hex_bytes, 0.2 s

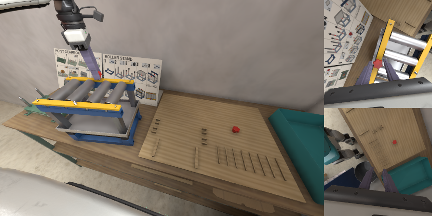R 411 187 128, 0 100 0, 78 0 62, 35. L -289 234 445, 0 100 1, 34 1 -94, 43. Base. Head 15 45. Camera 531, 0 71 70, 100 0 0

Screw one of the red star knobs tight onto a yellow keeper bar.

800800800800800800BA4800800800800800800FA3800800800800800
